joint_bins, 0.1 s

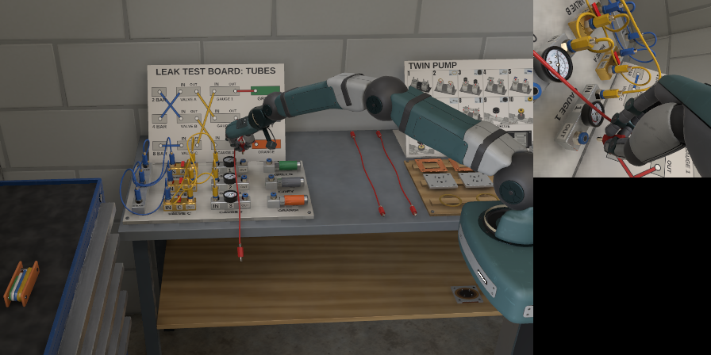R joints 49 72 45 15 -47, 590 -624 903, -12 -53 -84, 97 -22 1, 4, tips 15 37 124, 24 52 125, 6 58 126. Torso joints 661. Base. Camera 632 1034 1797, -6 -85 -52, -100 7 0

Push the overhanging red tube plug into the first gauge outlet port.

128 128 127 128 128 0 128 128 128 128 128 128 128 128 128 128 128 128 128
